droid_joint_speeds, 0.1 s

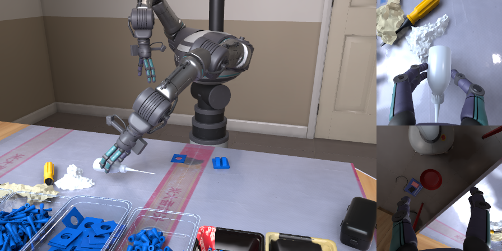R joints 145 -8 55 91 -27 -64 -27, 271 52 870, 0 0 -100, 0 100 0, 83, tips 0 -50 96, 8 49 97, -8 49 97. L joints 107 38 12 40 14 -53 -9, 483 362 757, 47 -33 -82, -77 -61 -20, 31, tips 0 21 96, 8 -21 96, -8 -21 97. Torso joints 152. Camera 666 1063 1124, -44 -82 -36, -88 48 0

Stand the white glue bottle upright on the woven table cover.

[0.00, 0.00, 0.00, 0.00, 0.00, 0.00, 0.00, 0.00, 0.000, 0.000, 0.000, 0.000, 0.000, 0.000, 0.000, 0.000, 0.000, 0.63, -0.03, -0.27, 0.88, -0.35, 0.55, -0.28, 0.80, 0.000, 0.000, 0.000, 0.000, 0.000, 0.000, 0.000, 0.000, 0.000, 0.000]
